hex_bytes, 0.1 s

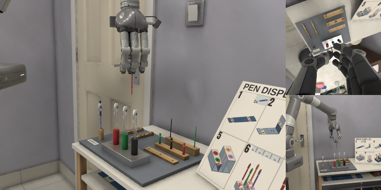R -33 62 803, 5 99 -13, 29 -14 -94, 0, tips 0 -13 176, 30 8 177, 0 10 179, -30 8 178. Base. Camera 1118, 0 19 98, 100 -3 0

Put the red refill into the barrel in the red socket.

7687E1806800800800FFF800800800800800800800800800800800800800800800
